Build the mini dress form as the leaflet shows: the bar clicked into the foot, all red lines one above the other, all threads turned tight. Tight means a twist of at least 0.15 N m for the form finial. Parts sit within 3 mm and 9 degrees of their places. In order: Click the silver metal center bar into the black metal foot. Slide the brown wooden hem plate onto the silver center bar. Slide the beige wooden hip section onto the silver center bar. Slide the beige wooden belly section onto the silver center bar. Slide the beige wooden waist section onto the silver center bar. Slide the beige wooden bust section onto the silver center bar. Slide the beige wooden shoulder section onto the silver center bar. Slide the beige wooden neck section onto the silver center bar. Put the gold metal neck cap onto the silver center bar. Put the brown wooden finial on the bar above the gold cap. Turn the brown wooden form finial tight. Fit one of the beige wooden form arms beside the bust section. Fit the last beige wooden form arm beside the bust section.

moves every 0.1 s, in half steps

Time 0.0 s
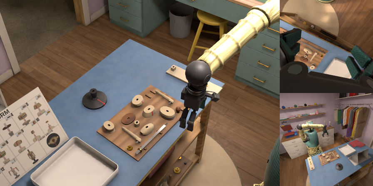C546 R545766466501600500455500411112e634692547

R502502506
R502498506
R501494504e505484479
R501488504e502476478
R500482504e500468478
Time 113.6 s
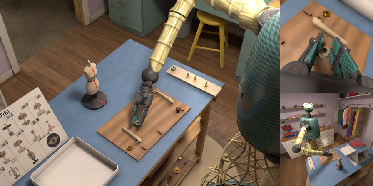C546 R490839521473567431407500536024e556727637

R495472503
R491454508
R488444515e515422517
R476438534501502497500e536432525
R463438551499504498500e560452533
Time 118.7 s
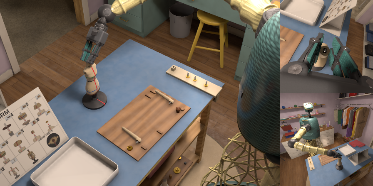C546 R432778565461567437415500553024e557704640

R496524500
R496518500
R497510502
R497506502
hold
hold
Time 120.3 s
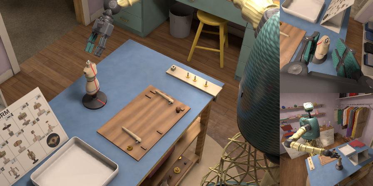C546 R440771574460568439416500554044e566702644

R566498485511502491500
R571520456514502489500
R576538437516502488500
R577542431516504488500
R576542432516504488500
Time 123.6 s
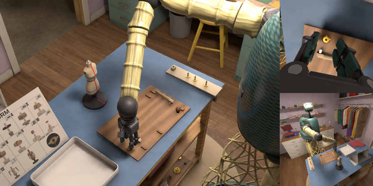C546 R482832487500600500425500566044e500705581

R497518499
R500536500
R500548500
R497548499
R497542499
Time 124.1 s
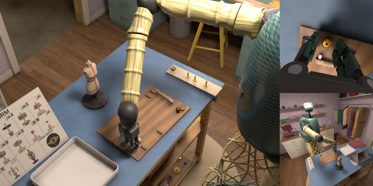C546 R482841487500600500425500566044e500710579

R498532501e502510503
R498518501
hold
R496504500
R497506499500500500460
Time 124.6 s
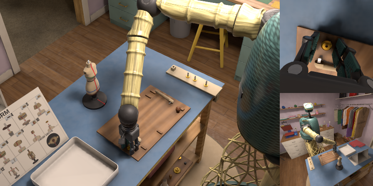C546 R482844487500600500425500566044e500713578

R497504499500500500460
R497504499500500500460
R497506499500500500472
R497506499
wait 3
R497488499
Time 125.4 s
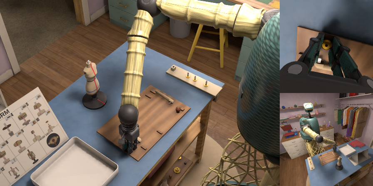C546 R482844487500600499425500566023e500713578

R497468502
R493448507
R489436516501504497500
R483430537501508497500
R471428556500512500500
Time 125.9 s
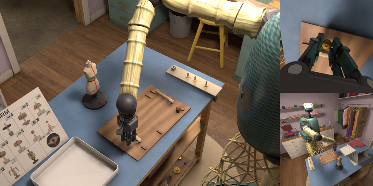C546 R480829492500600500427500568023e503702584

R465426569500514500500e549436575
R463426573501514497500
R463428573501516497500
R461430574502516499500
R462430575502514499500
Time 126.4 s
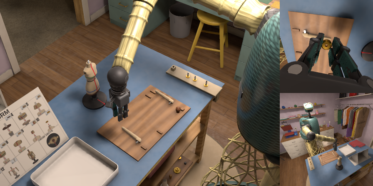C546 R471809511500600499437500578023e514690601

R462430575502514499500
R461434578500516500500
R459438582500516500500
R457442583500516500500e565468556
R457448586502514499500
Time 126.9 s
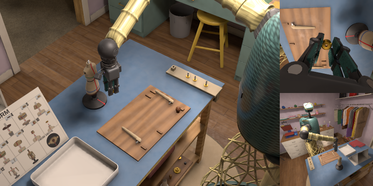C546 R461790532500600499449501586023e527682614

R454454589502514499500
R454458592502516499500
R455460594502516499500
R455464591500514500500
R458468585500514500500
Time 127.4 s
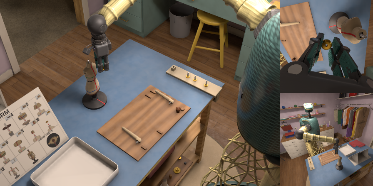C546 R449778557500600499461501592023e536679621

R463472573503512501500
R472478553503508501500
R479488534500506500500
R487496517
hold
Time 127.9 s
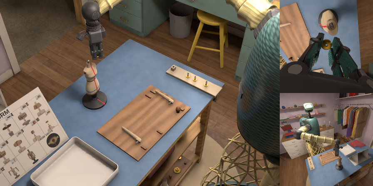C546 R443772570500600499468501595023e538678623

hold
hold
R497502499
hold
R490504499
R477504493
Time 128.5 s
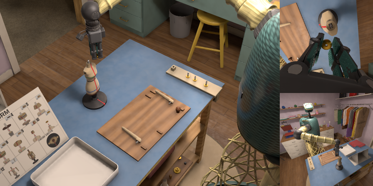C546 R442773569500600499468501595023e538678623

R464504487
R456504485
R458506486
R469510491
R479514497
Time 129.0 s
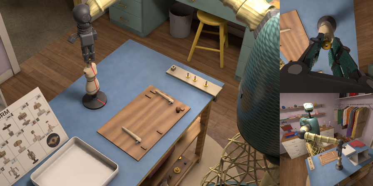C546 R433774566500600499468501595023e530680617

R488518500
R496518500
R497520499e525494522
R496520500e525494522
R496522500e525494522
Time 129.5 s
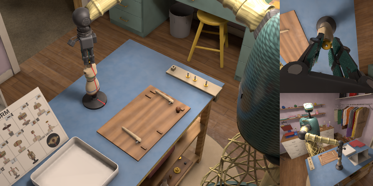C546 R433778566500600499468501595023e529682616

R497516499
R497510499
hold
hold
R496506500502500499515
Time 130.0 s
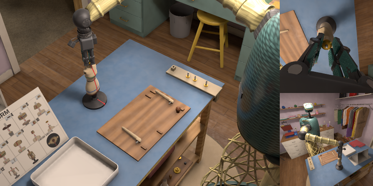C546 R433779566500600500468500595023e529683616

hold
hold
hold
R496492500
R496478500
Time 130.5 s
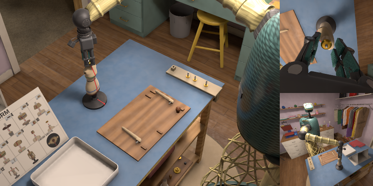C546 R433778566500600500468500595038e529683616

R503462498500500500506
R517448494
R543454490
R573478485
R593504480499500498500
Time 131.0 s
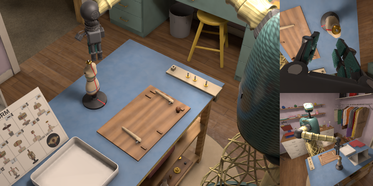C546 R445768564499600500468499595044e536676621

R600518478
R597530478
R592538478e578504553
R591550479e570514548
R589558480
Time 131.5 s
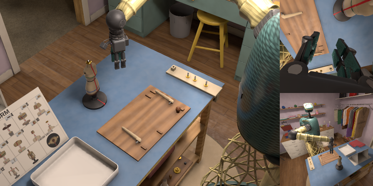C546 R472777558499600500468500595044e550678631

R584562481
R582564480
R582566480
R582566480
R580564481e551530532
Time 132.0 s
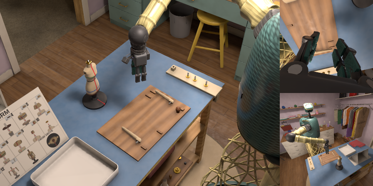C546 R495794553500600500468500595044e556683637

R581564483
R581564483
R582564480
R582566480
R583566482
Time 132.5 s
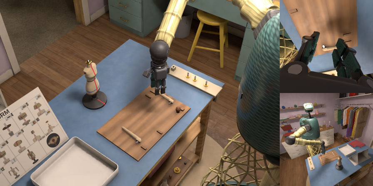C546 R518810548500600500468500595044e560692640

R581564483e534542521
R581564483
R577560483
R568554484
R553544486
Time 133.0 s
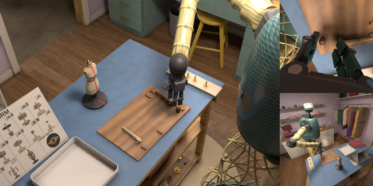C546 R539825544500600500469500595044e560703641

R537532491
R521520496
R509510499
hold
hold
hold
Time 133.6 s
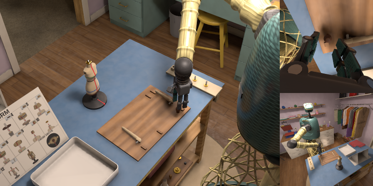C546 R543828543500600500469500595044e560706641

R493518500
R489534502
R491546501
R496548500
R498542501e509526504
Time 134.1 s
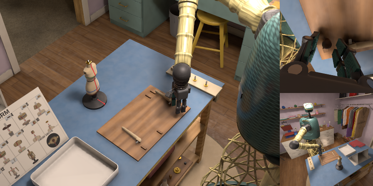C546 R542838543500600500469500595044e555710639

R498532501e517522508
R498518501
R498508501
hold
R500504500500500500460
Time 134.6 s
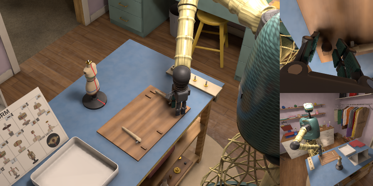C546 R542840543500600500469500595044e555712638

R498504501500500500460
R498504501500500500460
R497504499502500499470
hold
hold
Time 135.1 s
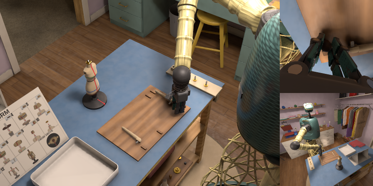C546 R542840543500600500469500595021e554713638

R498502501
hold
hold
hold
R497488499
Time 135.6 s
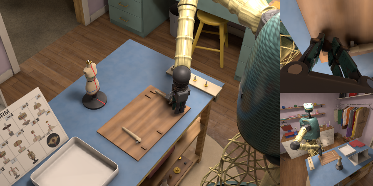C546 R542840543500600500469500595021e554713638

R497470499
R491452501
R479440504500504500500
R451440509500510500500
R430444513499516498500
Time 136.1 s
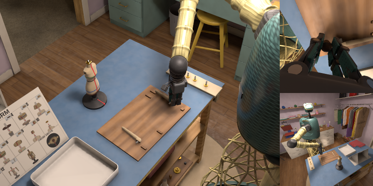C546 R535825545499600500474500596021e559704641

R415448515499518498500
R406448516500520500500e521468508
R406448516502520499500e515470505
R407448517502520499500
R407448517500520500500
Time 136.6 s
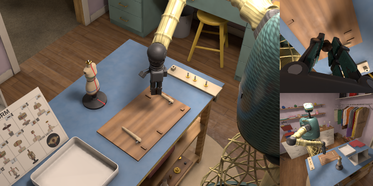C546 R511810549500600500492500600021e558695639

R406448516500520500500
R406448516500522500500
R406448516501522502500e506474499
R407448517501520502500
R407448517500520500500
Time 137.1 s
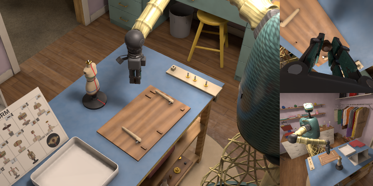C546 R486795553500600500512500599021e552688635

R407448517500520500500
R407450517500520500500
R407448517501520502500
R406448516501520502500e497472492
R406448516500520500500e494476490
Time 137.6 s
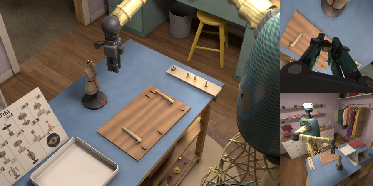C546 R462781557500600499530501595021e544682629

R409452516500520500500e493474488
R418454516501518502500e495472489
R430462513501516502500e500474493
R447472509501512502500
R462482507500508500500
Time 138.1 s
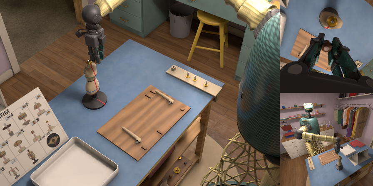C546 R444770561500600499544501590021e536678622

R479492504
R491500501
hold
hold
hold
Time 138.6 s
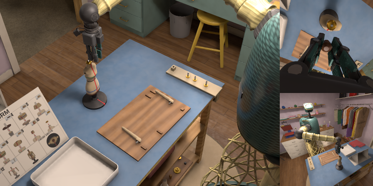C546 R442769561500600499544501590021e535678621

R482504509
R467506516
R456506520
R455508523
R467512516
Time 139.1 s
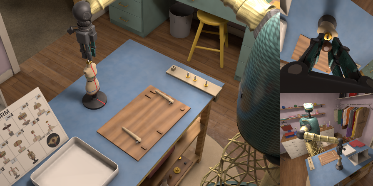C546 R434770565500600499544501590021e531680618

R482516509
R490518504
R494518501
R496514500
hold
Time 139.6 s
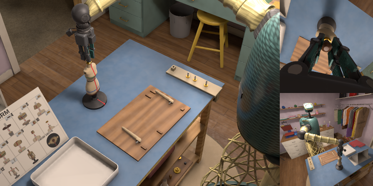C546 R433773566500600499544501590021e530681617

hold
hold
R497506499502516499500
R496510500502538499500
R496508500500564500500
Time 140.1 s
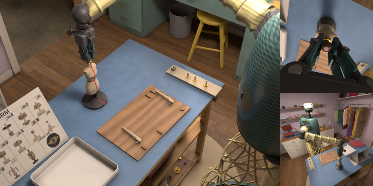C546 R433774566500600500561500579021e529681616

R497508499500586500500
R496508500500598500500e527474516
R496508500497600499500
R496508500498600501500
R496508500498600501500
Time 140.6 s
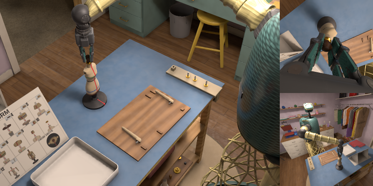C546 R433774566500600500600500501021e529677615

R496508500498600501500
R496508500498600501500
R496506500500602500500
R496506500500594500500
R496506500500558500500
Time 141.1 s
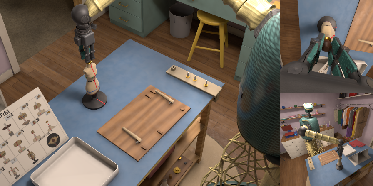C546 R433774566500600500565500424021e528672612

R496506500500522500500
hold
hold
R496506500500498500513
hold
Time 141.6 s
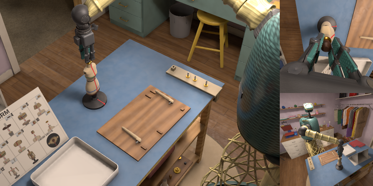C546 R433774566500600500562500421031e528672611

R496506500
hold
R496502500500498500500
R496502500500484500500
R497504499500464500500
R497504499500436500500e533498531
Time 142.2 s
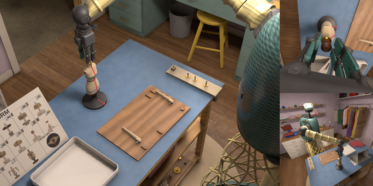C546 R433774566500600500572500430034e528672612

R496504500502412499500
R496504500502400499500
R496502500502398499500
R496504500500396500500
R496504500500396500500
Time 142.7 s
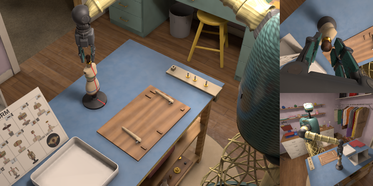C546 R433774566500600500599500513034e529677615

R496504500502398499500
R496504500502398499500
R497504499500398500500e534502533
R497504499500398500500
R497504502502396499500
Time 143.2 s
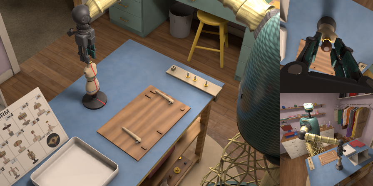C546 R433774566500600499546501589034e530682617

R497504502502396499500
R494502499500398500500
R496502500500398500500
R497504502502398499500e531500528
R497504499502398499500
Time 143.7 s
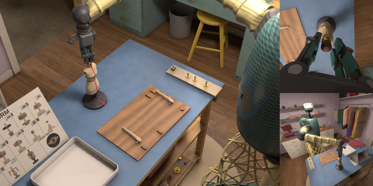C546 R433774566500600500453500588034e530685618

R496506498500398500500
R494502499500398500500
R496504500502398499500
R497504499502398499500
R497504499500398500500
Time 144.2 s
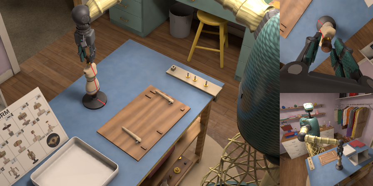C546 R433774566500600500401500512034e530688619

R496504500500398500500e531500528
R496504500502396499500
R496504500502396499500
R496504500502398499500
R497504499500398500500
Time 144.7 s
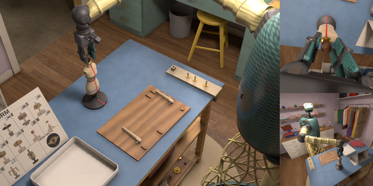C546 R433774566500600500434500425034e530690620

R497502499500398500500
R497504502502404499500
R496504500502440499500e529496524
R494504499500478500500
hold
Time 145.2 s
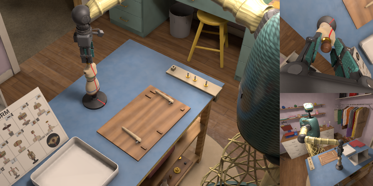C546 R433774566500600500494500400034e531693620

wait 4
R496504498
hold
hold
hold
R496504500500500500482
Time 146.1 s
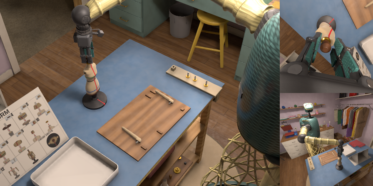C546 R433774566500600500493500400034e531693620

hold
hold
R497502499
hold
R497502499500500500494
R497504499500508500500
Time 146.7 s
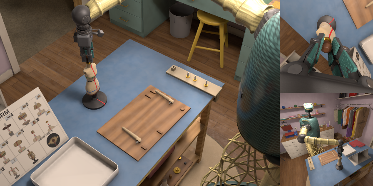C546 R433775566500600500493500400021e531693620

R496506498500524500500
R496508498499550498500
R497508499499580498500
R497508499500596500500
R497508499500602500500
